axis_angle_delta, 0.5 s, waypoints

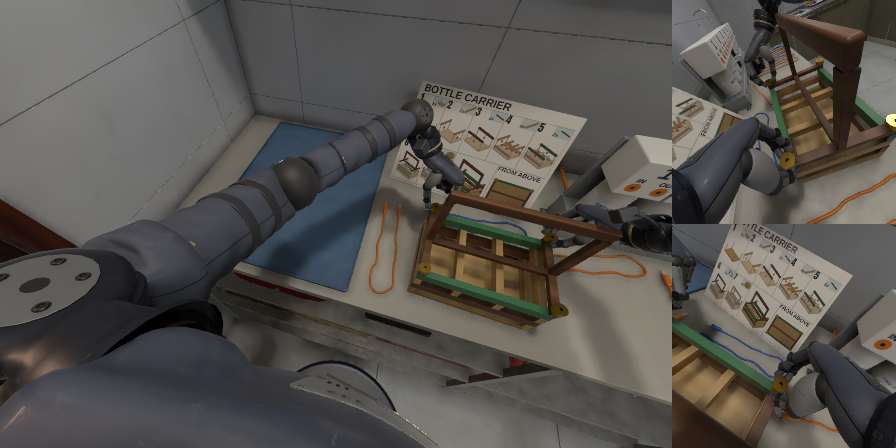R 612 -296 137, -6 26 -96, 98 21 0, 18, tips 14 30 124, 25 62 126, 6 64 126, -10 41 59, -21 40 53. L 594 -30 137, -28 -4 -96, -17 99 1, 18, tips 16 -29 124, 25 -63 126, 7 -63 125, -10 -40 59, -21 -40 53. Base. Head 25 55. Camera 116 29 643, 52 24 -82, 42 -91 0

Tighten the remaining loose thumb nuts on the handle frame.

right position: 0.0 0.0 0.1; rotation: 0.02 0.00 -1.00 11.4; gripper: 0.3; thumb: 0.3 1.1 -0.3; index: -0.2 -0.7 -0.2; middle: 0.0 -0.6 -0.2; ring: -0.1 0.2 -0.3; little: 0.0 0.1 -0.1
left position: 0.0 0.0 0.0; rotation: 0.00 -0.03 -1.00 11.1; gripper: 0.4; thumb: 0.0 -0.8 -0.2; index: -0.2 0.6 -0.2; middle: 0.0 0.1 0.0; ring: 0.0 -0.1 -0.2; little: 0.0 -0.1 -0.1
base: 0.0 0.0 0.0
head: 0.1 -0.1
